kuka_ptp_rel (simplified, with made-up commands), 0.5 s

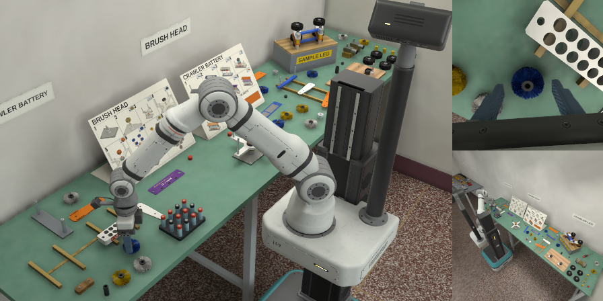R joints 46 39 100 0 41 4, 446 -397 38, 0 0 -100, -76 -65 0, 69. Torso joints 416. Base. Camera 1220 591 1239, -64 -51 -58, -62 78 0

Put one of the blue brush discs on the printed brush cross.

PTP_REL {A1 -0.01, A2 1.97, A3 0.32, A4 0.01, A5 -2.30, A6 0.00}
